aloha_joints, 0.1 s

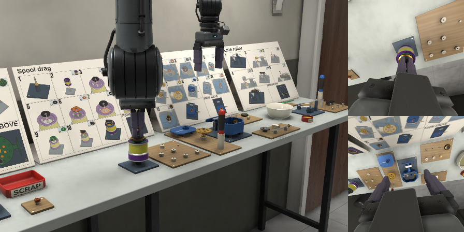R joints 84 62 -110 115 -68 -13 141, 381 -321 1034, 0 0 -100, 0 -100 0, 94. L joints -17 12 -34 112 -5 -91 11, 260 83 902, 0 0 -100, -49 -87 0, 7. Torso joints 618. Camera -637 734 1254, 72 -64 -27, -66 -75 0
[-0.295, 0.204, -0.588, 1.952, -0.079, -1.595, 0.191, 0.07, 1.464, 1.078, -1.926, 2.003, -1.179, -0.229, 2.460, 1.00, 0.618]

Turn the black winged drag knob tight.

[-0.315, 0.182, -0.522, 1.955, -0.298, -1.594, -0.165, 0.00, 1.462, 1.077, -1.926, 2.005, -1.177, -0.230, 2.462, 1.00, 0.619]
